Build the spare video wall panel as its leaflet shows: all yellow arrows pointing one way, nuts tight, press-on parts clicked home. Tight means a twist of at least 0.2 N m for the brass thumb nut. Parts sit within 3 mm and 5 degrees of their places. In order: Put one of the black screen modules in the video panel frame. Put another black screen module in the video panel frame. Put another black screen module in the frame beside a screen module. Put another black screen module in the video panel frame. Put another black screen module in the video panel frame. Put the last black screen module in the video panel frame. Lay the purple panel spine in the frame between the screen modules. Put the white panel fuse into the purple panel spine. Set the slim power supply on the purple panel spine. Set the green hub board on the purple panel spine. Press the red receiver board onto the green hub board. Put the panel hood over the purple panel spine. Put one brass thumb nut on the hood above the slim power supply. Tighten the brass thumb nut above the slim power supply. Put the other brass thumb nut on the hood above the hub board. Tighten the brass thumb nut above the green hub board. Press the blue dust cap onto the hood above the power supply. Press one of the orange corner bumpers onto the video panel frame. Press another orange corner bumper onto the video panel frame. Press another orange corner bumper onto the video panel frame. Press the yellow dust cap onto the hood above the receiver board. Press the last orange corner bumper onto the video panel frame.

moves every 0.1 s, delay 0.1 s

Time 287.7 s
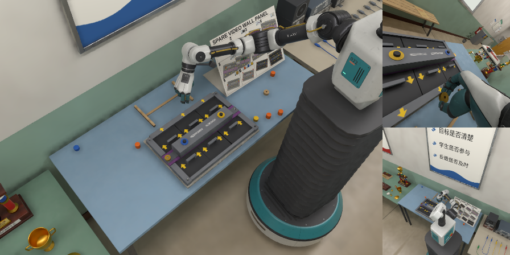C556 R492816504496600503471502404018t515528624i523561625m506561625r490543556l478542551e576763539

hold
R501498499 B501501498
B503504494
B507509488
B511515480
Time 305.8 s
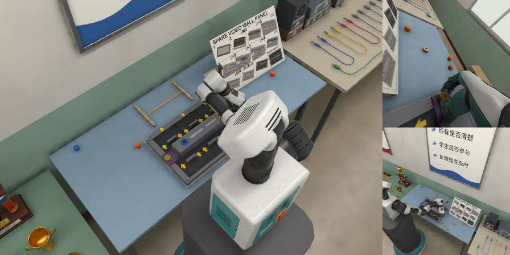C556 R548829501500600500599500488017t514531624i524562625m506564625r490543556l478542551e549773427

Rt504518494i498491497m500492497
Rt504517494m500493497
R500498498500496500500t501508498i499496499m500497499
R500498499500490500500t499500500i500501500m500501500
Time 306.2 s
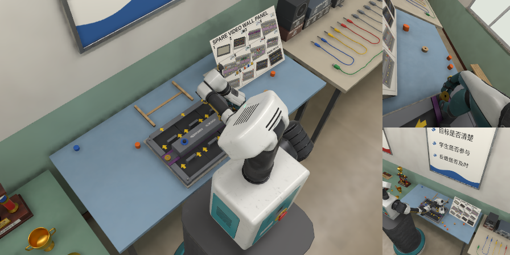C556 R549829501500600500599500490018t514530624i524562625m506564625r490543556l478542551e550774427

R500498499500474500500t499498500i500502500m500502500
R500498499500456500500t500496500i500504500m500504500
R500499497500446500500i500504500m500504500
R500499498501443500500m500502500
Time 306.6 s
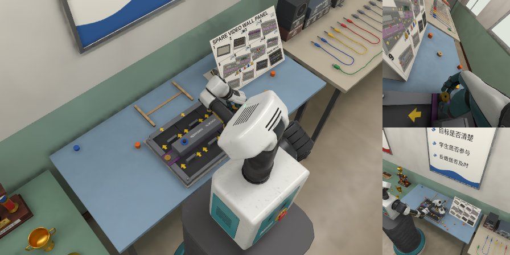C556 R549829501500600499590500543026t514526624i524566625m506568625r490543556l478542551e559783417

R500498498501442500500t500498500i500502500r500499502l500499502
R500498499501442500500r500499504l500499503
R500498499500443501500t501499500i499501500m501500500r500497505l501498506
R499499499500442501500i499501500m501501500r500499506l500499504
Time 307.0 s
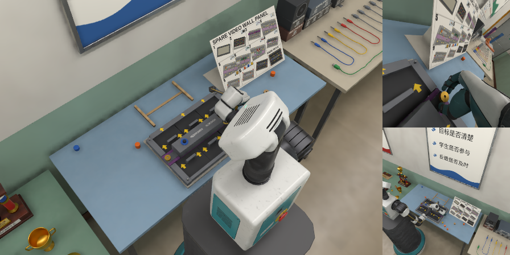C556 R549829501500600500529500596029t514524624i524568625m506568625r490541560l478540554e581786407

R499498499500444501500l500500503
R499498499500446501500r500501503l500500502
R499498499500450501500r500500502
R499498500500455501500r500500502
